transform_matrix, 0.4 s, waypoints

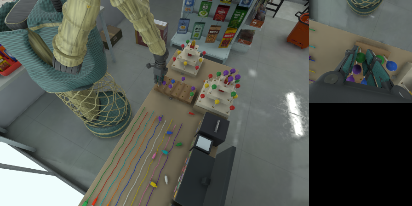R 560 -206 919, 0 0 -100, 52 85 0, 24. Base. Camera 456 -845 1704, 6 51 -86, 100 -9 2
matrix: -0.852 0.523 -0.001 0.560 0.523 0.852 -0.001 -0.206 0.000 -0.001 -1.000 0.919; gripper: 0.024
base: 0.000 0.000 0.000

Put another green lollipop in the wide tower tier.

matrix: -0.853 0.522 0.000 0.560 0.522 0.853 -0.001 -0.206 -0.001 -0.001 -1.000 0.931; gripper: 0.020
